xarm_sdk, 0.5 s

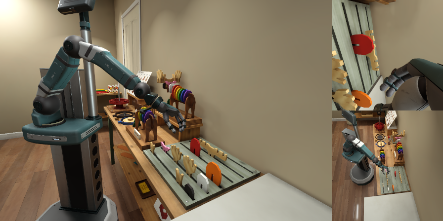R 122 676 987, 53 42 -74, -62 78 0, 24, tips 15 27 124, 24 66 125, 6 66 126. Base. Camera 790 691 1254, -96 -10 -26, -11 99 3
arm.set_servo_cartesian([121.5, 676.0, 987.4, -179.7, 42.7, -141.3])
arm.set_gripper_position(212)
arm.move_thumb(15.2, 27.4, 124.3)
arm.move_index(24.3, 66.5, 125.5)
arm.move_middle(6.3, 66.2, 125.6)
base.move(0.0, 0.0, 0.0)

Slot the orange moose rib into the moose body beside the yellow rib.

arm.set_servo_cartesian([156.8, 764.4, 963.2, -179.7, 42.8, -143.5])
arm.set_gripper_position(215)
arm.move_thumb(15.4, 27.6, 124.3)
arm.move_middle(6.3, 66.3, 125.6)
